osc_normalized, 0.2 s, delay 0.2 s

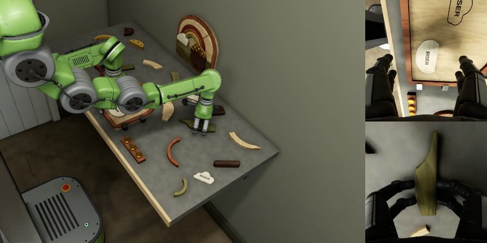R 639 -298 4, 0 0 -100, 73 69 0, 35, tips 18 -26 130, 18 25 130, -18 26 130, -18 -26 130. L 387 -42 60, 0 0 -100, 100 4 0, 126, tips 18 73 147, 18 -74 147, -18 -73 147, -18 74 147. Base. Camera -46 -928 984, 47 51 -72, 80 -59 10

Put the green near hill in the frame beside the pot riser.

[0.002, 0.001, 0.005, 0.000, 0.000, 0.000, 0.68, 0.000, 0.000, 0.000, 0.000, 0.000, 0.000, 0.000, 0.000, 0.000, 0.000, 0.000, 0.000, 0.019, 0.024, -0.003, 0.001, 0.001, 0.041, -0.76, 0.000, -0.052, 0.001, 0.000, 0.053, 0.000, 0.000, 0.056, 0.001, 0.000, -0.056, 0.001, 0.000, 0.000, 0.000]
